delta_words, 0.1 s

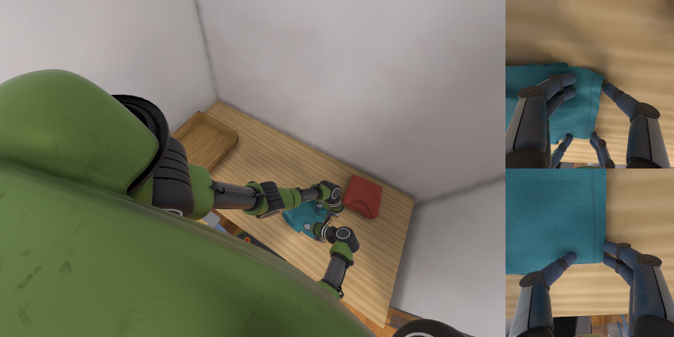R 308 939 105, 2 100 5, 83 1 -56, 38, tips 0 -28 145, 12 27 146, -12 27 146. L 389 940 217, -1 100 -1, 83 1 -56, 38, tips 0 28 145, 12 -27 147, -12 -27 146. Base. Camera 960, 0 89 45, 100 0 0

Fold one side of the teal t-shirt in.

R down 2 open 1t500500500i500500501m500500500 L down 5 open 1t500500500 B500500500
